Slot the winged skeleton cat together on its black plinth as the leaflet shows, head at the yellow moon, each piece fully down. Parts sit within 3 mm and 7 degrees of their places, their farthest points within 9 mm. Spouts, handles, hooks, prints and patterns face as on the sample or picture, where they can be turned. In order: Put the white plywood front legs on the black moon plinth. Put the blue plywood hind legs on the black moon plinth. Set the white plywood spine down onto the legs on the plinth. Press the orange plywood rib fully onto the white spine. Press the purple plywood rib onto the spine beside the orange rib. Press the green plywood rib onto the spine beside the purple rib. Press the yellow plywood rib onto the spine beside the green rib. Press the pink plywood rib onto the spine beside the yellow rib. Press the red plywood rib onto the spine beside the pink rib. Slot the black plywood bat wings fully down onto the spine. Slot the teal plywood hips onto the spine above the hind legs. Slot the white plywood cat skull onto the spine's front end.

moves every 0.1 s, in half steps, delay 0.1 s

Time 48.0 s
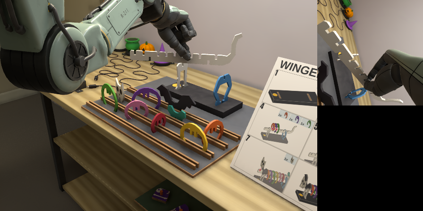C527 R521568469553585501527482594000t520546648i522565650m508554576r486552567e459535358

R531502526498538500500
R532504528498536500500
R534508530498536500500
R534510532498536500500
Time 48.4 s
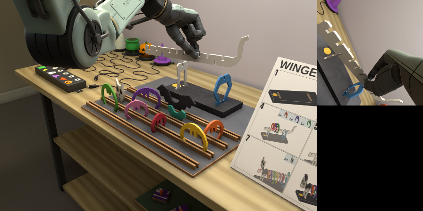C527 R528569474550585485553483583000t520546648i522565650m508554576r486552567e463531373

R534514532500536498500
R532520528500530498500
R529526527498524500500
R522526519500518500500
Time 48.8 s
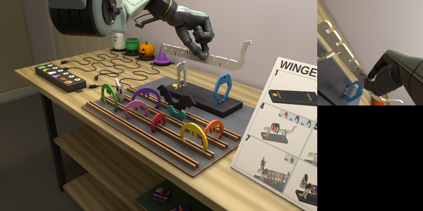C527 R536572480545585472573483567000t520546648i522565650m508554576r486552567e467521390

R511522511500510500500
R504514503
hold
R500500500502500500500
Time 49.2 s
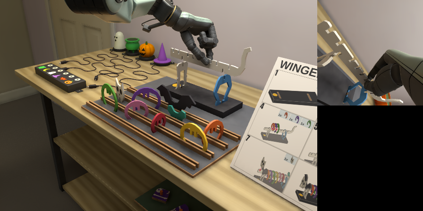C527 R539577483542584467579484560000t520546648i522565650m508554576r486552567e470515399

hold
hold
R500502500498498502500
hold
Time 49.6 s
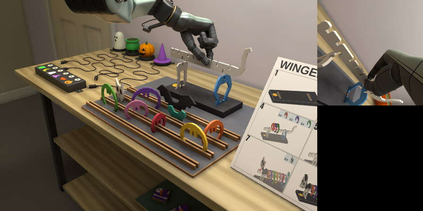C527 R539577483542585468579484559000t520546648i522565650m508554576r486552567e470515399

R500502500498496500500
R500504500498494500500
R502506500498496502500
R502506500
